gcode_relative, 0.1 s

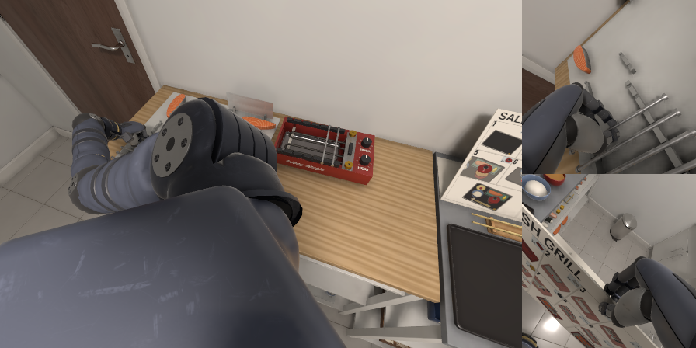R 417 -375 384, -16 14 -98, 73 -65 -21, 0, tips 15 39 124, 21 54 125, 4 50 126, -12 47 122, -27 50 109. L -167 738 34, 0 0 -100, -61 -79 0, 0, tips 15 -39 124, 17 -55 126, 6 -44 69, -9 -40 61, -21 -39 55. Base. Head 73 56. Camera 72 68 695, 17 53 -83, 95 -30 0

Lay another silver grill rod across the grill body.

T2 G91 G1 X1.2 Y-0.3 Z9.6 A-0.2 B0.1 C0.2 S0.0
T2 M100 (middle) 0.0 0.0 -1.0
T2 M100 (little) -0.1 -0.6 -1.0
